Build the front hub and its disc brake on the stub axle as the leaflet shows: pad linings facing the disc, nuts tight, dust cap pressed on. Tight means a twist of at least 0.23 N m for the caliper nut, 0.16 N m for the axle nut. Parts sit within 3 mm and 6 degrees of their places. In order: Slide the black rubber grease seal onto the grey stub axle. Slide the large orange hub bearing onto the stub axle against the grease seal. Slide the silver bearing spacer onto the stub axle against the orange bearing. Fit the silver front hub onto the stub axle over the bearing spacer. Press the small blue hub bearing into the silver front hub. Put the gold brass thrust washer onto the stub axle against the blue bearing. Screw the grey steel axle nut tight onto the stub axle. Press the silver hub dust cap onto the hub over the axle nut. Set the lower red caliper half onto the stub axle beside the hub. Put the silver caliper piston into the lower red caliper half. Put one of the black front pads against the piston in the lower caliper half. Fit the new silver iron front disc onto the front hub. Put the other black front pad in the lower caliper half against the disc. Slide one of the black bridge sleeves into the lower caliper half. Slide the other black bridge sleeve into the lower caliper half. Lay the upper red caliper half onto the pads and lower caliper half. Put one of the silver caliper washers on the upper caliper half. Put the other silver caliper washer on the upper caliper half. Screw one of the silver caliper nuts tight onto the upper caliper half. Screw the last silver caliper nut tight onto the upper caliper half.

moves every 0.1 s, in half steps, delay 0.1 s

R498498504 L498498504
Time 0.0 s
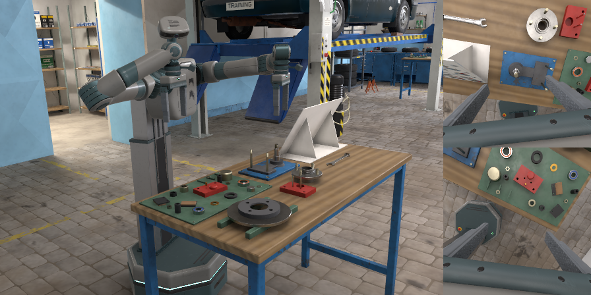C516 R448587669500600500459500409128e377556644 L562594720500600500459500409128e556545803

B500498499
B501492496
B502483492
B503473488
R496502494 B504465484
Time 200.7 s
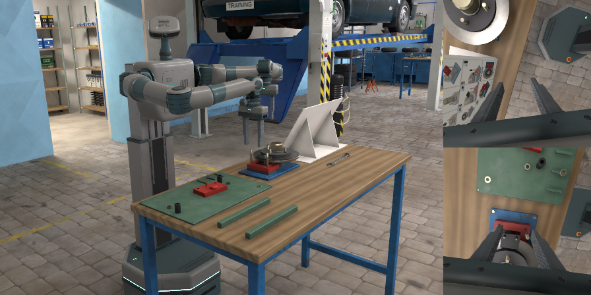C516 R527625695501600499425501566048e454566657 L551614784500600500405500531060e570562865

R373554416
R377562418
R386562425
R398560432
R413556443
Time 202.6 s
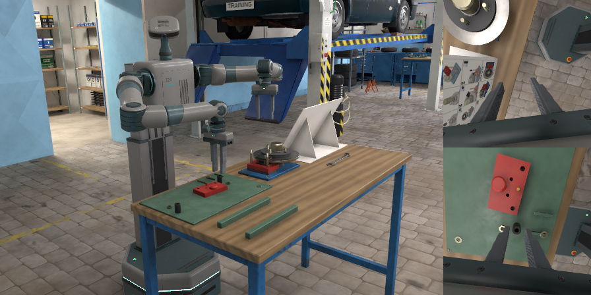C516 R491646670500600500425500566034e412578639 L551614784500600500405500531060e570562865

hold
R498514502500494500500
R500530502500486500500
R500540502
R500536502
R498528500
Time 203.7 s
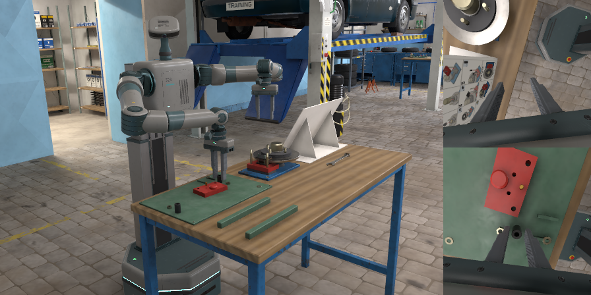C516 R491654670500600500421500561034e412582640 L551614784500600500405500531060e570562865

hold
hold
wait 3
R498480500
R500458500
R504426502500498498500
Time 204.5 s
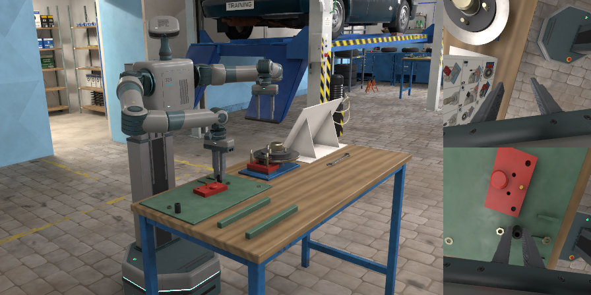C516 R491653670499600500421500561021e412581640 L551614784500600500405500531060e570562865

R515404509500494500500
R549400521500488500500
R588404537500480500500
R619416549500474500500
R637426556500472500500
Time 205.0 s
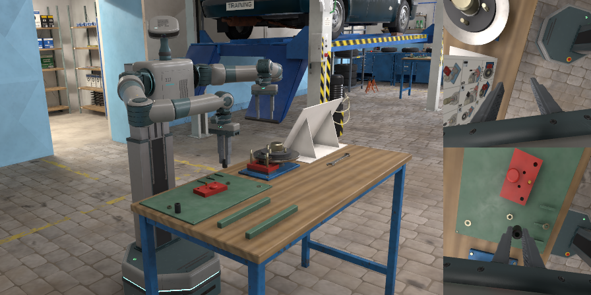C516 R502634674500600500416500554021e424572641 L550614784500600500405500531060e570562865

R643432559500472500500
R643436561500472498500
R637444558500472498500
R627454554498474498500
R611476547498478498500
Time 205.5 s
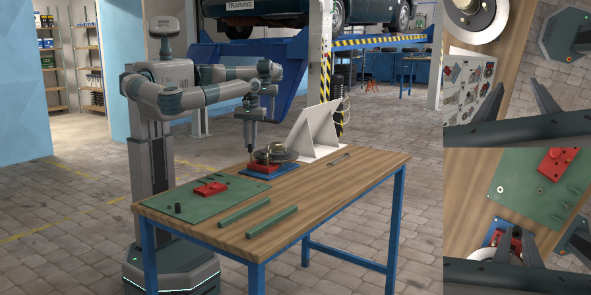C516 R528623685499600500408499539021e447566652 L551614784500600500405500531060e570562865

R594498538498482498500
R567520526500486498500
R541530517500490496500
R518526507
R504514502500496498500
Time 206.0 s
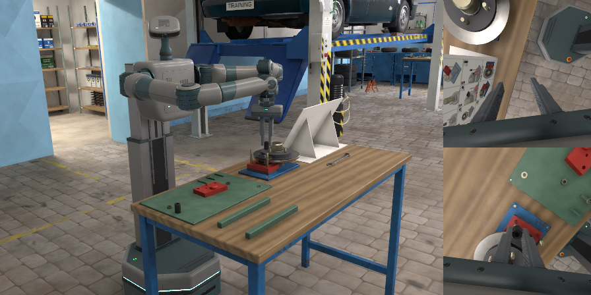C516 R544624691499600500404499528021e463564664 L551614784500600500405500531060e570562865

hold
hold
hold
hold
R498502500
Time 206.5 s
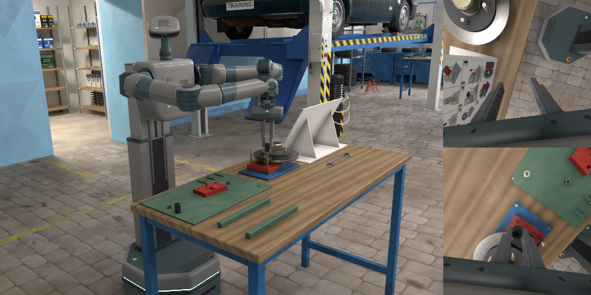C516 R544626691500600500404500527021e463565665 L551614784500600500405500531060e570562865

R496506502
R496510502
R496512502
R496512500
R498512500
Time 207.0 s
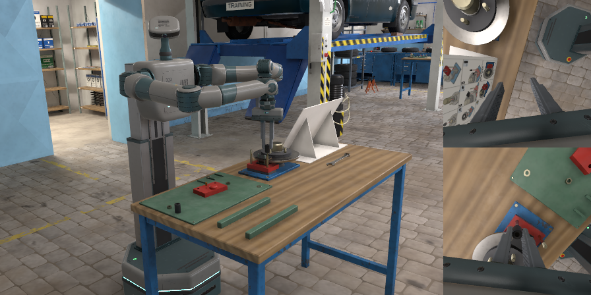C516 R544628692500600500404500527021e463566665 L551614784500600500405500531060e570562865

R498514500
R498510500
R496506500
hold
hold
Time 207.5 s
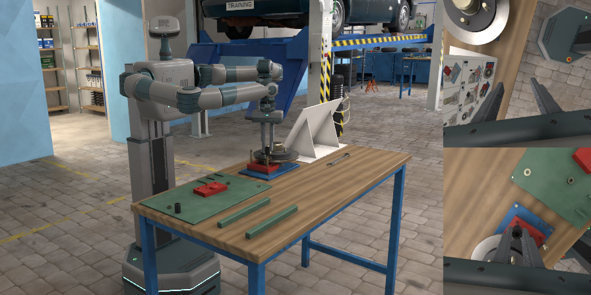C516 R544630692500600500404500527021e463567665 L551614784500600500405500531060e570562865

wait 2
R498502500
R498526500
R498554500
R496566500
R498560500
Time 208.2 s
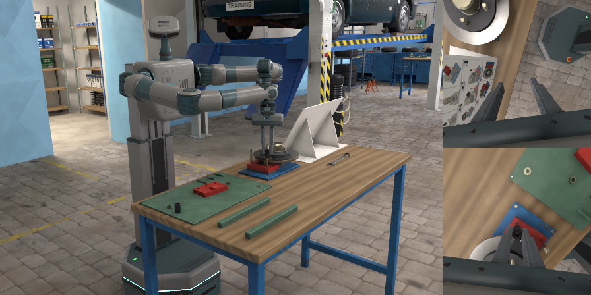C516 R544635692499600500404499527021e463569665 L551614784500600500405500531060e570562865

R496546500
R496534500
R498524502
R498518502
hold
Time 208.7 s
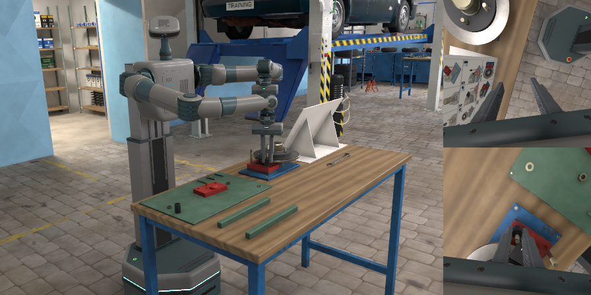C516 R544644691500600500404500527021e463574666 L551614784500600500405500531060e570562865

hold
hold
R496498500500500500514
R496498500500500500509
hold
hold
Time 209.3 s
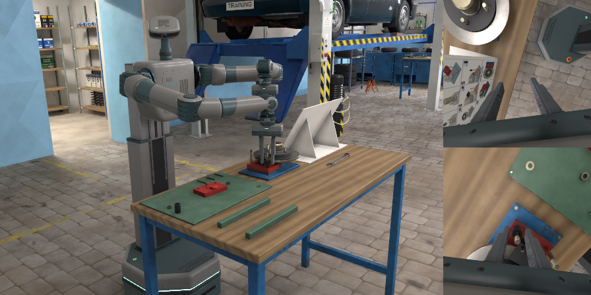C516 R544645692500600500404500527030e463575666 L551614784500600500405500531060e570562865

R498498500
hold
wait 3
R496478500
R496454500
R496418500
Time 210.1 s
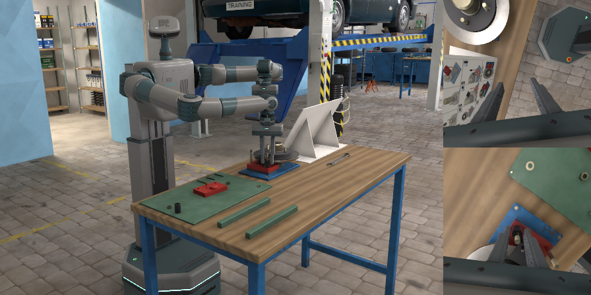C516 R544644692500600500404500527030e463575666 L551614784500600500405500531060e570562865

R492398496500502500500
R464400466500510500500
R432420432500520500500
R400456398500528500500
R383486381500532500504
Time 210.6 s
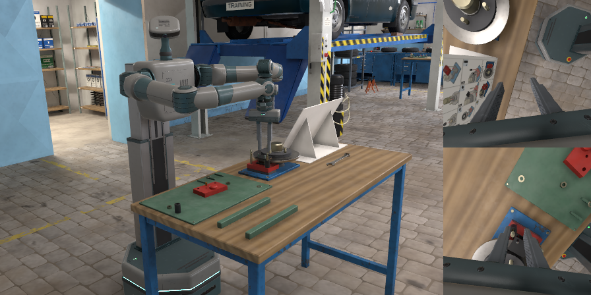C516 R539627686500600500406500533030e459566661 L551614785500600500405500531060e570562865

R377508374500534500500
R375518374500534500500
R375522374500534500500
R375522374502534502500
R375524374502534502500
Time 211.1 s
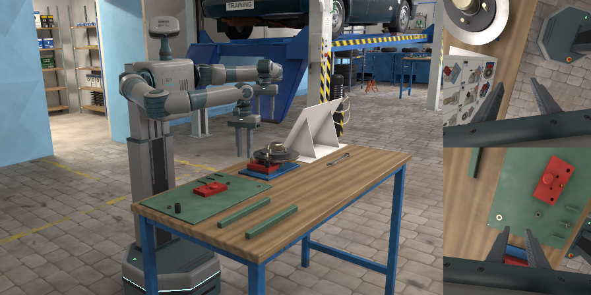C516 R515629661501600499415501553034e434567645 L551614784500600500405500531060e570562866

R376524372500534502500
R375524374500534500500
R375524374500534500500
R375522374500534500500
R376522372500534502500
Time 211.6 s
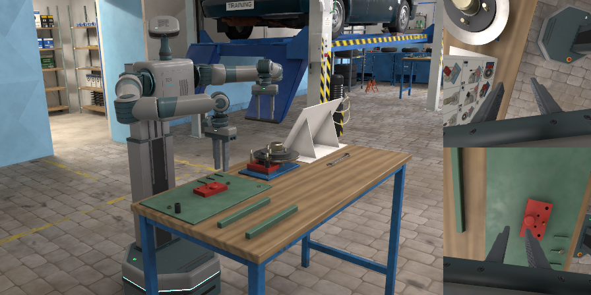C516 R492634636500600500430500571034e408569637 L551614784500600500405500531060e570562866

R376524372500534502500
R377524374498534500500
R383524381498534500500
R390526391498530500500e434498500
R406528406500526500500
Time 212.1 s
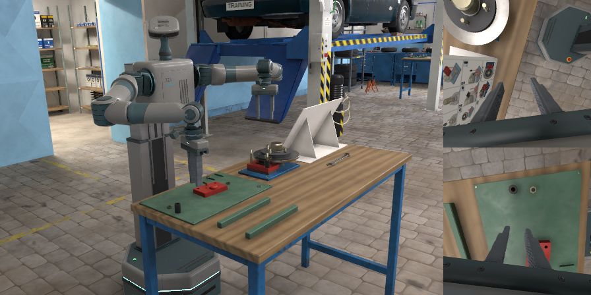C516 R468639611500600500448500586034e387570635 L550614784500600500405500531060e570562866

R421530421498522500500
R442530440498518500500
R457530457498514502500
R473520476
R487510489
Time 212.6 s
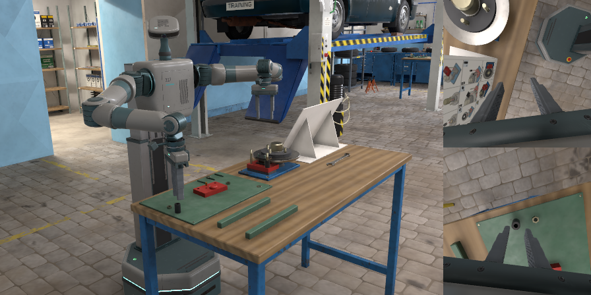C516 R455645597500600500461500592034e379571636 L550614784500600500405500531060e570562865

R494502498498502500500
hold
hold
hold
R500516500
